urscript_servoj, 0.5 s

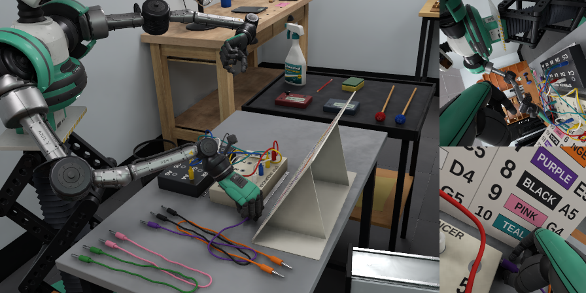R joints 32 29 -37 83 9 -70 65, 580 -234 815, 4 8 -100, 86 -50 0, 8, tips 15 30 124, 15 63 125, 7 43 74, -10 40 66, -21 39 60. L joints 95 30 -120 30 0 110 -6, 562 202 1075, 26 -86 -43, 95 30 -1, 8, tips 15 -30 124, 15 -63 125, 6 -43 74, -10 -40 66, -22 -39 59. Torso joints 314. Base. Camera 580 -1249 1550, -6 89 -46, 100 3 -7
servoj([0.5639, 0.5039, -0.6466, 1.4567, 0.1536, -1.2275, 1.1286]) # right
rq_move(233) # right
set_thumb([0.015, 0.030, 0.124]) # right
set_index([0.015, 0.063, 0.125]) # right
set_middle([0.007, 0.043, 0.074]) # right
set_ring([-0.010, 0.040, 0.066]) # right
set_little([-0.021, 0.039, 0.060]) # right
servoj([1.6615, 0.5268, -2.1021, 0.5161, 0.0048, 1.9184, -0.0967]) # left
rq_move(233) # left
set_thumb([0.015, -0.030, 0.124]) # left
set_index([0.015, -0.063, 0.125]) # left
set_middle([0.006, -0.043, 0.074]) # left
set_ring([-0.010, -0.040, 0.066]) # left
set_little([-0.022, -0.039, 0.059]) # left
set_torso([0.314])
set_base([0.000, 0.000, 0.0000])

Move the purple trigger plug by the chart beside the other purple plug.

servoj([0.5607, 0.5048, -0.6467, 1.4558, 0.1551, -1.2253, 1.1284]) # right
rq_move(254) # right
set_thumb([0.015, 0.036, 0.124]) # right
set_index([0.016, 0.057, 0.126]) # right
set_ring([-0.010, 0.040, 0.065]) # right
servoj([1.6600, 0.5236, -2.1018, 0.5108, 0.0053, 1.9206, -0.0961]) # left
rq_move(232) # left
set_thumb([0.015, -0.029, 0.125]) # left
set_index([0.015, -0.063, 0.126]) # left
set_ring([-0.010, -0.040, 0.065]) # left
set_little([-0.021, -0.040, 0.059]) # left
set_base([0.000, 0.000, 0.0002])
